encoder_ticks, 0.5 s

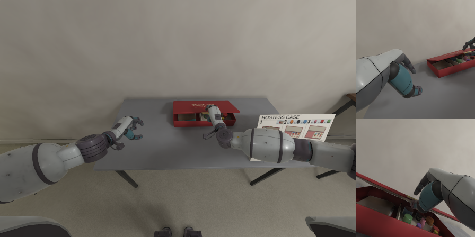R joints 63 56 -93 112 -44 -60 119, 703 -198 158, 77 12 -63, 64 -2 77, 8, tips 21 38 153, 23 79 154, 9 54 93. L joints 25 74 -47 136 -2 -39 95, 523 211 198, 35 -40 -84, -93 -2 -38, 30, tips 21 -23 153, 22 -93 155, 9 -54 93. Torso joints 554. Base. Head 0 48. Camera 126 0 733, 67 0 -74, 0 -100 0
2768,2687,993,3324,1549,1367,3403,8,21,38,153,23,79,154,9,54,93,2334,2891,1516,3594,2028,1605,3133,30,21,-23,153,22,-93,155,9,-54,93,554,0,0,2048,2048,2593

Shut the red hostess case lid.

2721,2651,982,3279,1471,1300,3447,8,21,39,152,23,78,155,9,54,93,2334,2891,1516,3594,2028,1605,3133,30,21,-23,153,22,-93,155,9,-54,92,555,0,0,2048,2049,2593
